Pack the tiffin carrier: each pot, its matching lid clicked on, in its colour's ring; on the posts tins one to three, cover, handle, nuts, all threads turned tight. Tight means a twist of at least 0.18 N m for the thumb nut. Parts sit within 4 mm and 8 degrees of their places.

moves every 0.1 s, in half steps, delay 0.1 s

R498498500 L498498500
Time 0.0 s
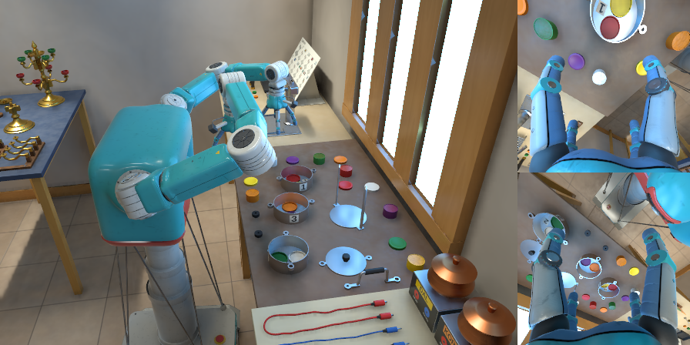C532 R478664543500600500495500600126t500427623i572500623m500572623r428500623e493625474 L512690640499600500504500400126t500573623i573500623m500427623r427500623e453653679

R498492500 L498490500
R496478500e508502508 L498476500e502490498
R496460500e510496510 L498460500e502478498
R498452500e506484510 L498452500e502468498
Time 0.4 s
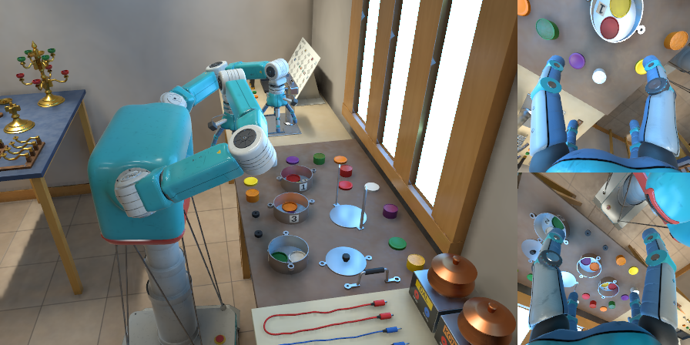C532 R477662543500600500495500600126t500427623i572500623m500572623r428500623e493625475 L512688640499600500504500400126t500573623i573500623m500427623r427500623e454652679

R498454500e504480508 L498454500e502470498
R498462500e504482506 L498462500e500470498
R500476500e504490506 L498476500e500478500
Re504502504 Le500494500
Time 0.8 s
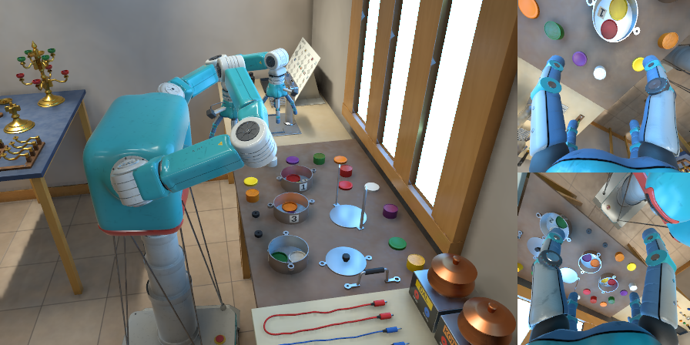C532 R477652543500600500495500600126t500427623i572500623m500572623r428500623e494621477 L512679640500600500504500400126t500573623i573500623m500427623r427500623e454645679

hold
hold
hold
hold
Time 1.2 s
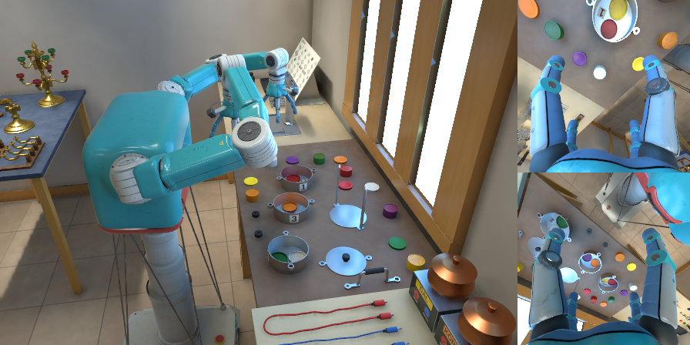C532 R478652543500600500495500600126t500427623i572500623m500572623r428500623e495621477 L512678640499600500504500400126t500573623i573500623m500427623r427500623e454644679

Li501500500r499500500
R498496500 L500496500i507500497r493500497
Li513500493r487500493
Li519500488r481500488
hold
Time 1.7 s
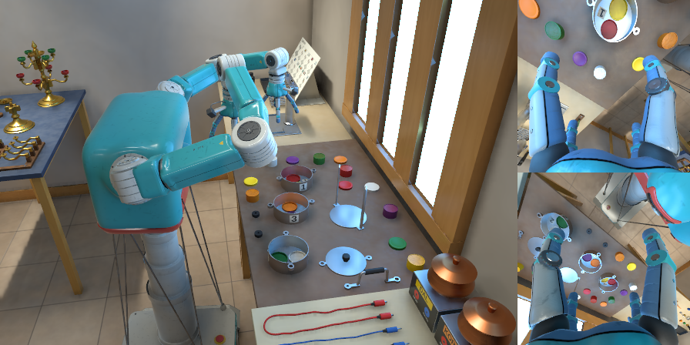C532 R478652543500600500495500600126t500427623i572500623m500572623r428500623e495621477 L512678640499600500504500400126t500573623i581500619m500427623r419500619e454644679

Li511500492r489500492
Li506500495r494500495
hold
Lr498500498
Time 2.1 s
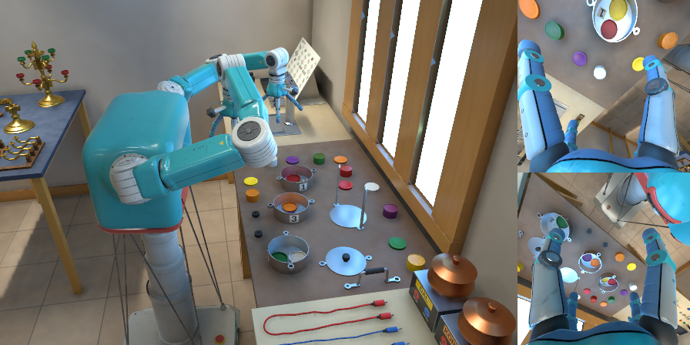C532 R478652543500600500495500600126t500427623i572500623m500572623r428500623e495621477 L512678640499600500504500400126t500573623i595500610m500427623r405500610e454644679

R498498490 L494504496500498500500t500493500i501500499m500508500
R502496466e496484462 L486518489500492500500t500488500m500512500e490494506
R507494440e489470429 L479532483500486500500t500489500m500511500e484492509
R508494420e478462403 L473540479500482498500t500491499m500511499
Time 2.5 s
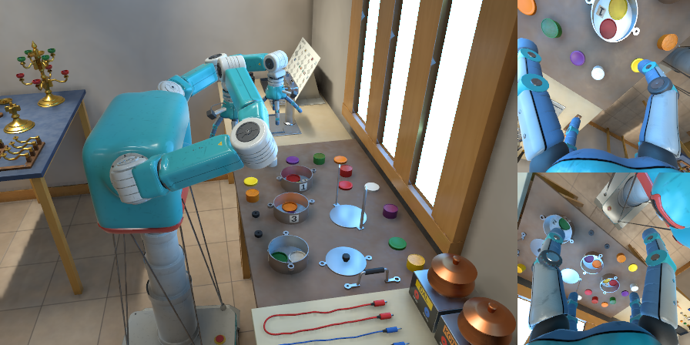C532 R478651538500600500495500600126t500427623i572500623m500572623r428500623e494620473 L510681638499600500508500400114t500564624i596500609m500437624r404500608e453644679

R508494410e469464395 L471550475500480500500t500494500m500511500
R510492406 L469554473500478500500t500495500m500511500
R510492402 L467556473500476500500t500495500m500512500
R510494402e462506402 L465558472500476500500t500494500m500511500
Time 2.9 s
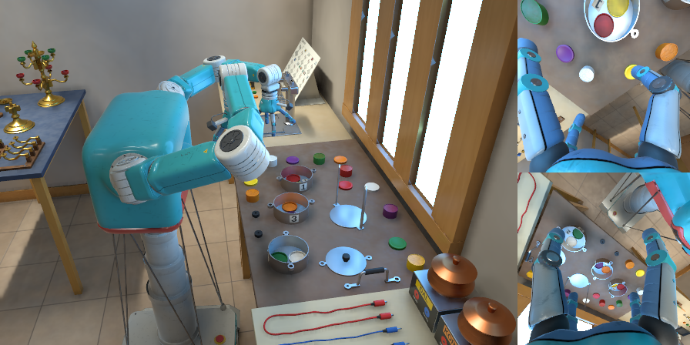C532 R480651521500600500495500600126t500427623i572500623m500572623r428500623e489614452 L505691633500600500521500402095t500556623i596500608m500448623r404500608e451646681

R510494402e446494402 L465558470500476500500t500492500m500505500
R510492404e442500407 L465558470500476498500t500492500m500504500
R508492404500500500500 L465558470500476498500t500492500
R510494404 L467556473500476500500t500501500m500506499r500500501
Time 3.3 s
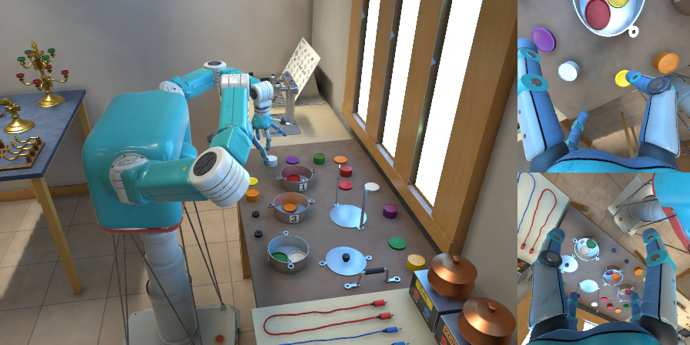C532 R483650497500600500495500600126t500427623i572500623m500572623r428500623e479615430 L496706626500600500541500409076t500547623i596500608m500457623r404500608e449652681

R510494404 L467558471500476500500t500489498i497500503m500521495r503500503
R510494406 L467558471500476500500t500498500i501500500m500503500r500500501e500546494
R508494418 L469552475500478500500t500498500m500495501e498546494
R507494436 L471548477500480500500m500489502
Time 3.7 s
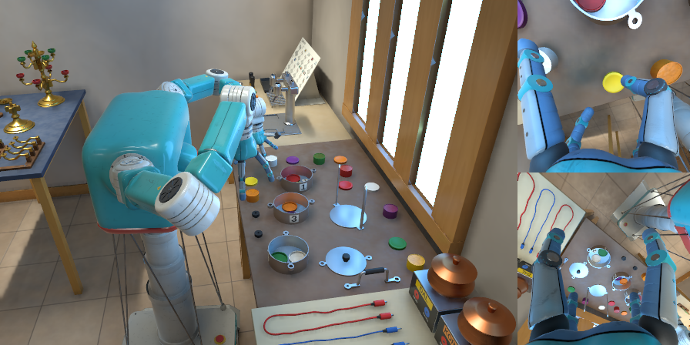C532 R486649477500600500495500600126t500427623i572500623m500572623r428500623e465619414 L489719620500600500557500418060t500540623i596500609m500467622r405500610e449660680

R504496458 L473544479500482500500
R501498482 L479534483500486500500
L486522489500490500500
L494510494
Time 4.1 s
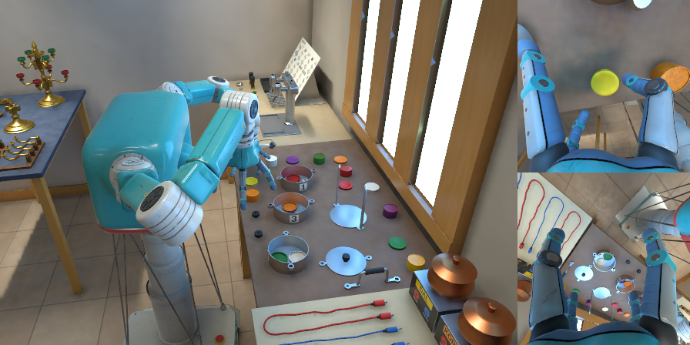C532 R487649469500600500495500600126t500427623i572500623m500572623r428500623e457620408 L485727616500600500566500425070t500542623i595500610m500459623r404500609e449668679

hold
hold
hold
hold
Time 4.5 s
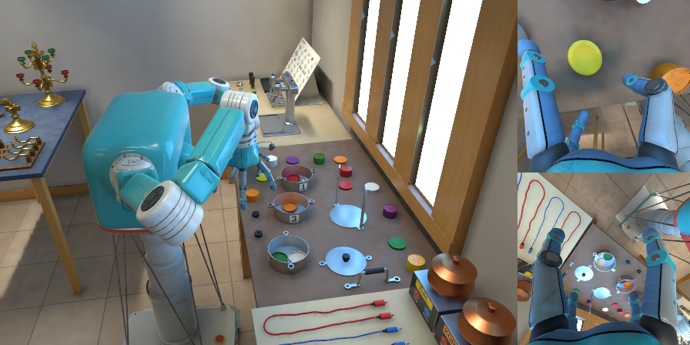C532 R487649469500600500495500600126t500427623i572500623m500572623r428500623e457620409 L484729615500600500568500426070t500542623i595500610m500459623r404500609e449669678

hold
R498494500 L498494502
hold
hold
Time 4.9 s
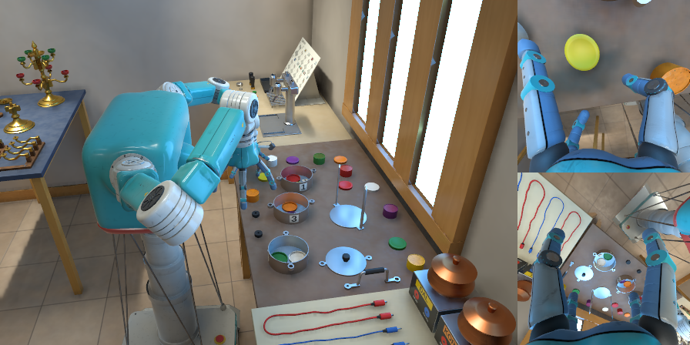C532 R487648469500600500495500600126t500427623i572500623m500572623r428500623e457620409 L484728615500600500568500426070t500542623i595500610m500459623r404500609e449669678

hold
L508498504500484500500
L518498509500464500500
L523496513500448500500
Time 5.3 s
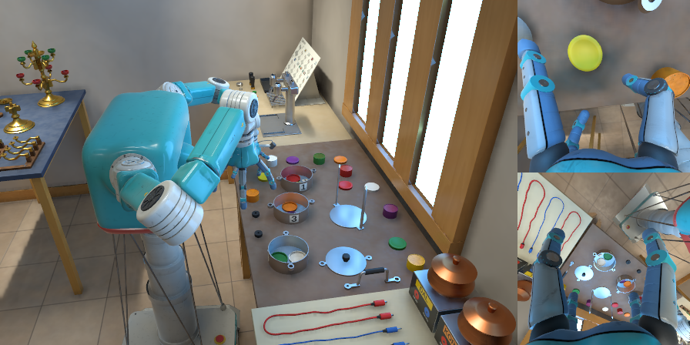C532 R487648469500600500495500600126t500427623i572500623m500572623r428500623e457620409 L485728616500600500574500432070t500542623i595500610m500459623r404500609e449669678

L527496517500438498500
L531498517500434498500
L531498517500432500500
L531496515500432500500
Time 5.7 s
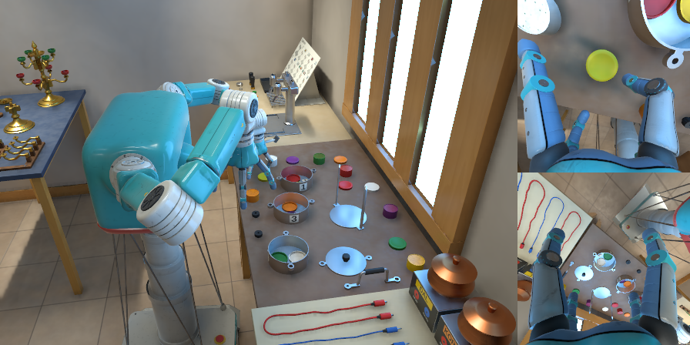C532 R487648469500600500495500600126t500427623i572500623m500572623r428500623e457620409 L492728619500600500596500473070t500542623i595500610m500459623r404500609e449670678

L529496515500436500500
L523496513500450498500
L516498511500462498500
L508498504500480500500
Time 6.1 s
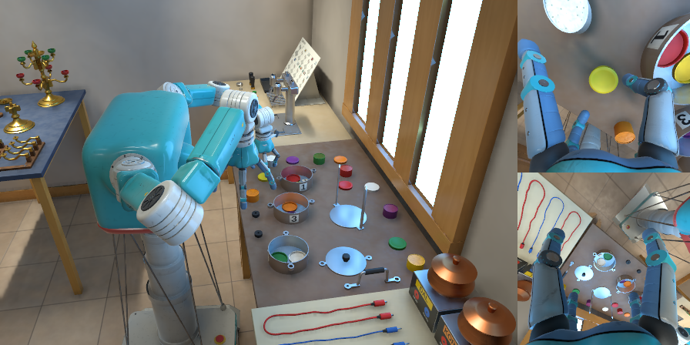C532 R487648469500600500495500600126t500427623i572500623m500572623r428500623e457620409 L498728623500600500599500516070t500542623i595500610m500459623r404500609e450672677

hold
L500496500
hold
L498500500
L498520502
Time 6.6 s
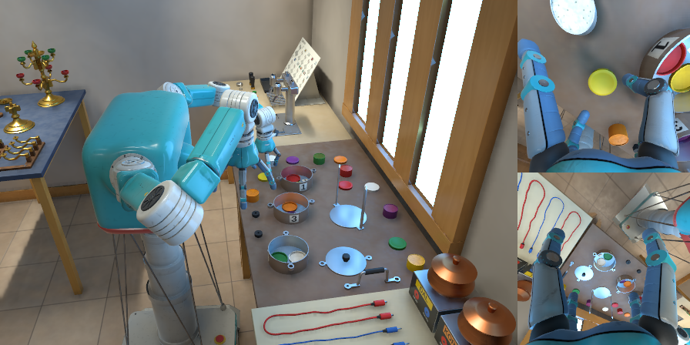C532 R487648469500600500495500600126t500427623i572500623m500572623r428500623e457620409 L499728623499600500598500522070t500542623i595500610m500459623r404500609e450672677

L500540504
L500548504
L498548504
L498536502
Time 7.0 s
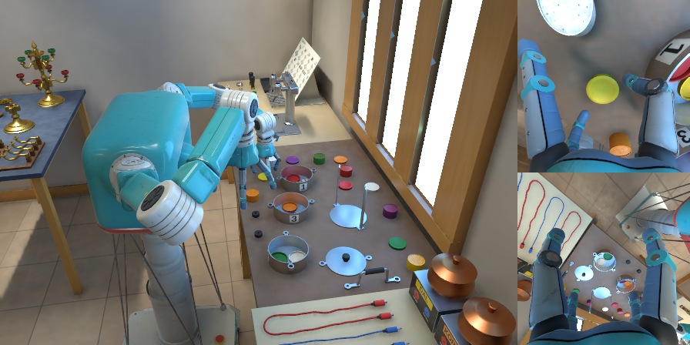C532 R487648469500600500495500600126t500427623i572500623m500572623r428500623e457620409 L499736624499600500598501521070t500542623i595500610m500459623r404500609e449675676

L498524500
L500512500
hold
hold
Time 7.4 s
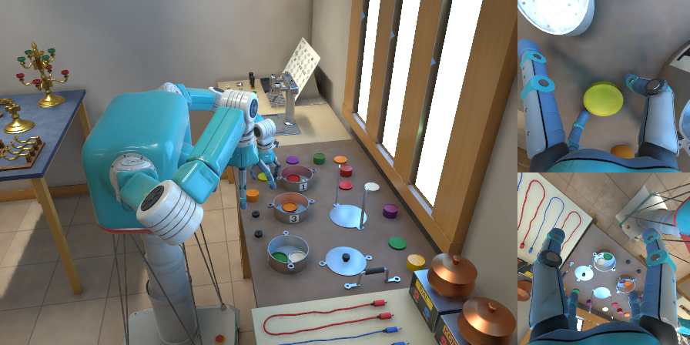C532 R487648469500600500495500600126t500427623i572500623m500572623r428500623e457620409 L498741624499600500598501521070t500542623i595500610m500458623r404500609e449678675

hold
L498496498
L496492498t500496500m500504501
L498494498t500495500i501500499m500505500
L500498500t500495500m500505500
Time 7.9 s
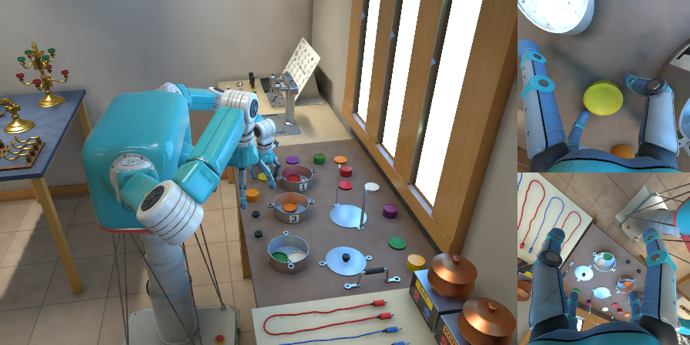C532 R487648469500600500495500600126t500427623i572500623m500572623r428500623e457620409 L498741624499600500598501521070t500542623i595500610m500458623r404500609e449678675

L500500500t500495500m500505500
Lt500495500m500505500
Lt500495500m500505500
Lt500495500m500505500
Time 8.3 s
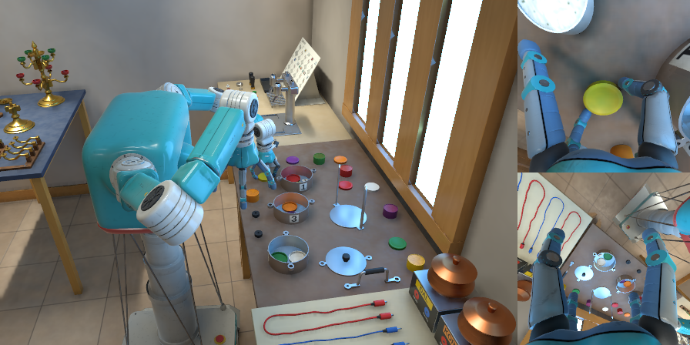C532 R487648469500600500495500600126t500427623i572500623m500572623r428500623e457620409 L498741623500600500598500521057t500535623i595500610m500464623r404500609e449678675

Lt500499500m500501500
Lt500495498i501500499m500509498r501500501
Lt500489496i498500502m500517495r504500504
Lt500486495i495500504m500522493r505500504
Li494500505m500520493r505500504
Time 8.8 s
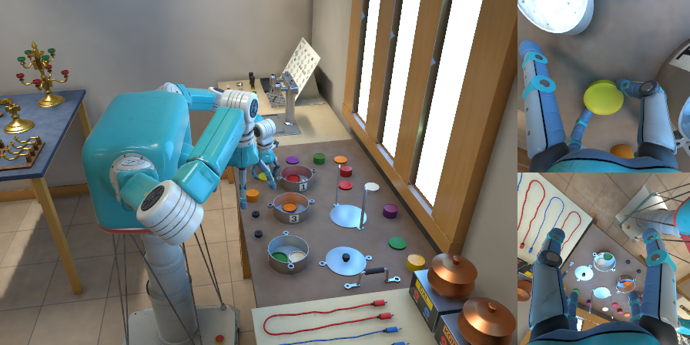C532 R487648469500600500495500600126t500427623i572500623m500572623r428500623e457620409 L498741623500600500598500521051t500531623i593500611m500467623r406500610e449678675

Lt500486496i494500505m500521493r505500504
L498494500i495500504r505500504
L498474500r506500504
L500448500500498500500
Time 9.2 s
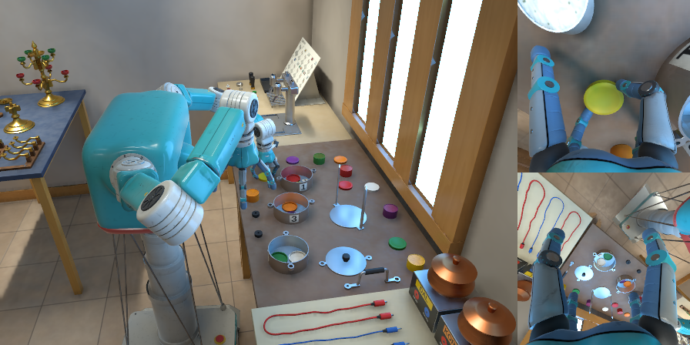C532 R487648469500600500495500600126t500427623i572500623m500572623r428500623e457620409 L498740623499600500598501521051t500531623i587500616m500467623r412500615e449678675

L504424506500490500500t500486495i498500501r505500503
L509408512500480500500r506500503
L519404523500464500500
L529410533500448500500r505500503
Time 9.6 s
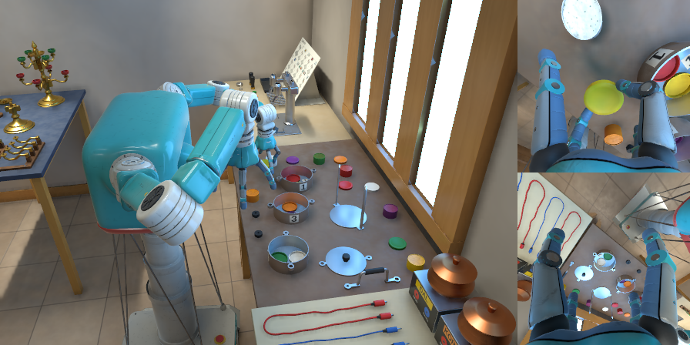C532 R487648469500600500495500600126t500427623i572500623m500572623r428500623e457620409 L500726625500600500596500529051t500531623i583500619m500467623r417500618e450671677

L534424542500438500500r505500503
L536436544500434500500
L538442544500432500500
L536446544500432500500r501500500
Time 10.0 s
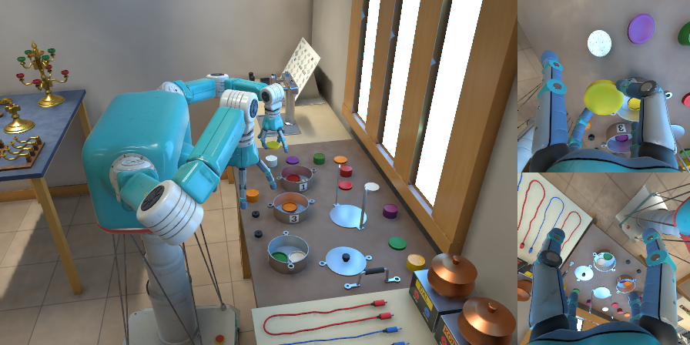C532 R487648469500600500495500600126t500427623i572500623m500572623r428500623e457620409 L507710633500600500574500567051t500531623i581500620m500467623r423500622e451663679

L536446544500432498500
L536444544500432498500
L536446544500432500500e514458497
L534450542500438500500e516456495
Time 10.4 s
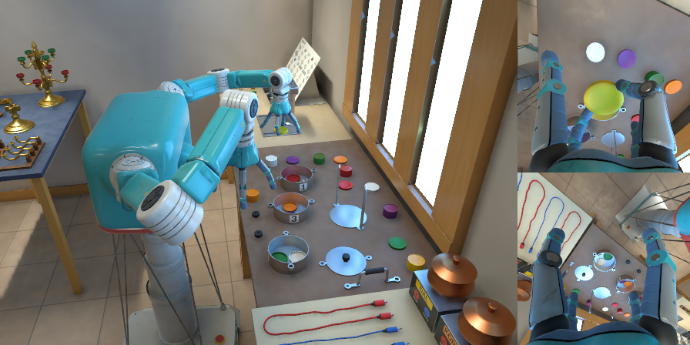C532 R487648469500600500495500600126t500427623i572500623m500572623r428500623e457620409 L516697644500600500525500597051t500531623i581500620m500467623r424500622e453658678

L529456533500448500500e512470495
L519470523500462500500e508476496
L509482512500480498500e504488498
Le500498500
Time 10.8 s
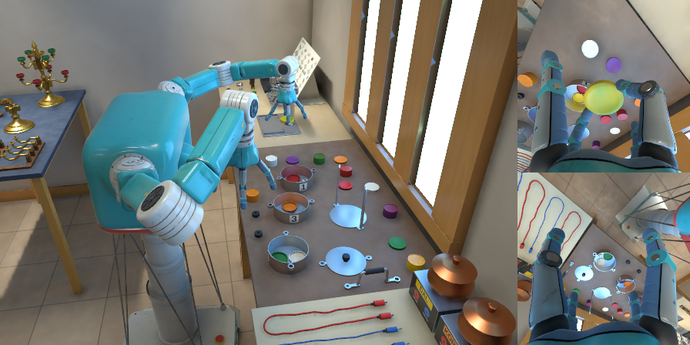C532 R487649469500600500495500600126t500427623i572500623m500572623r428500623e457620409 L522689651500600500490500599051t500531623i581500620m500467623r424500622e456650677

L498498500
hold
hold
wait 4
B503500495
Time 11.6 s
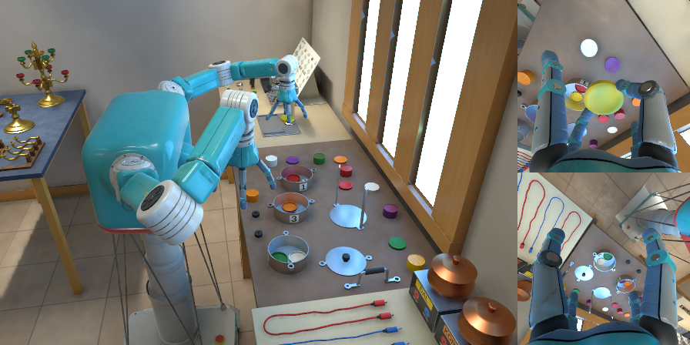C532 R487648469500600500495500600126t500427623i572500623m500572623r428500623e457620409 L522689651500600500489500599051t500531623i581500620m500467623r424500622e456650677

B513500482
L500500498500500502500 B526499464
B536498449
L506500496 B540498441
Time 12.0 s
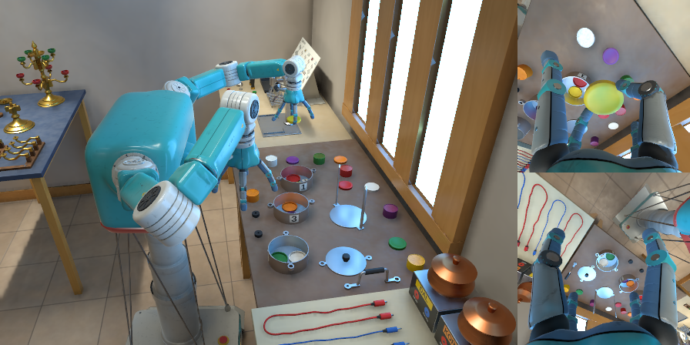C532 R487648467500600500498500600126t500427623i572500623m500572623r428500623e457620406 L529688648501600500492500600051t500531623i581500620m500467623r424500622e469650675

R498498500 B540497442
L500496500 B535495457
B526494478
L496496502 B512492501
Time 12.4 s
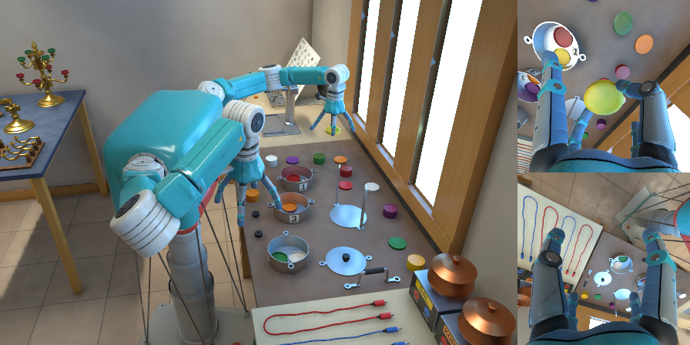C532 R490649452500600500520500598126t500427623i572500623m500572623r428500623e446620401 L568689620499600500514500599050t500531623i581500620m500467623r424500622e511650661

R494494506 L492494508 B503491509
L488492507 B500492491
B500493473
L504500494 B500492459
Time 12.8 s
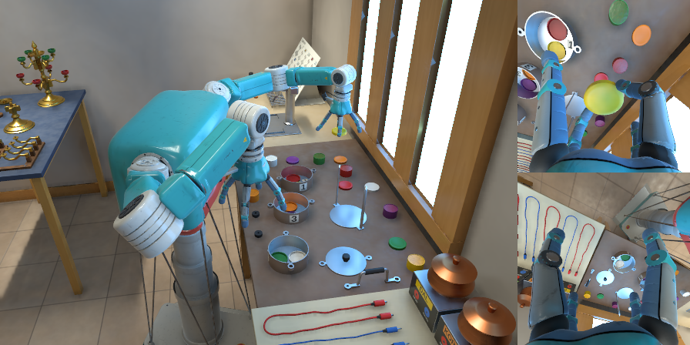C532 R492648452500600500520500598126t500427623i572500623m500572623r428500623e449620400 L570689620500600500514500599050t500531623i581500620m500467623r424500622e514650661

R498498498 B501492449
B501490444
L500498498 B501488440
B501487431
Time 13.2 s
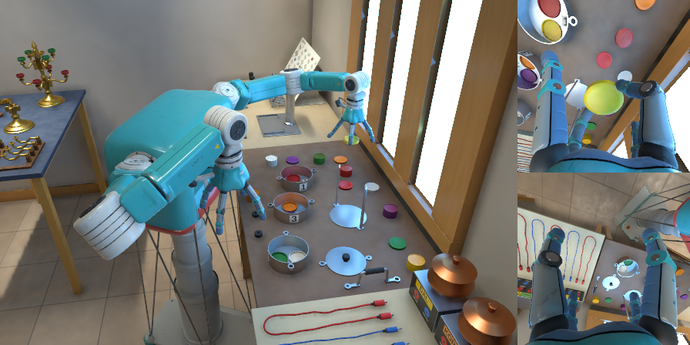C532 R479648446500600500533500594126t500427623i572500623m500572623r428500623e430620400 L580689601499600500527500596050t500531623i581500620m500467623r424500622e529650650

L500498498 B502485426
B502483424
B502481426
R498498500 L500498500 B502479427
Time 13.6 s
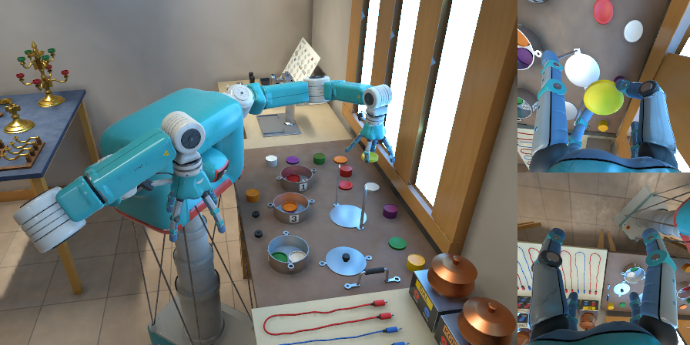C532 R461648440500600500551500586126t500427623i572500623m500572623r428500623e399620406 L590689572499600500545500589050t500531623i581500620m500467623r424500622e552650627

B501476429
B501474434
B501471435
B501469441
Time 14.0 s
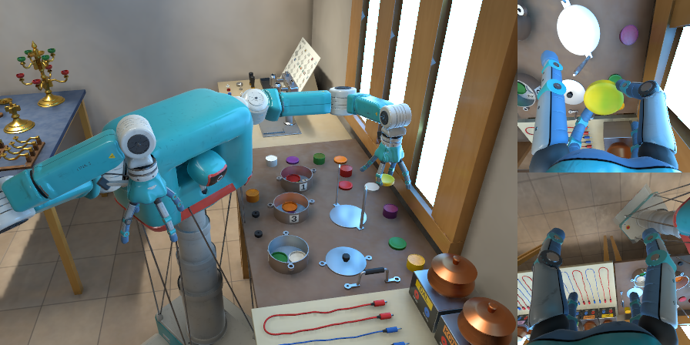C532 R436648437500600500571500570126t500427623i572500623m500572623r428500623e371620419 L595689532500600500566500575050t500531623i581500620m500467623r424500622e570650598

B500467453
R502498500 B499465459
L500498504 B499463463
B499462471
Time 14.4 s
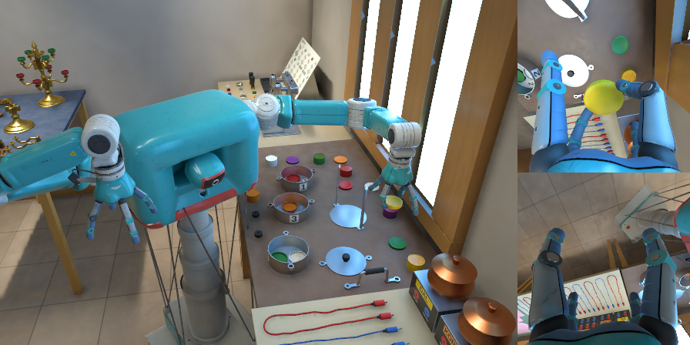C532 R421648438500600500581500559126t500427623i572500623m500572623r428500623e353620431 L593689507499600500577500564050t500531623i581500620m500467623r424500622e580650574

L500498500 B498460483
B498459494
R500494506
hold
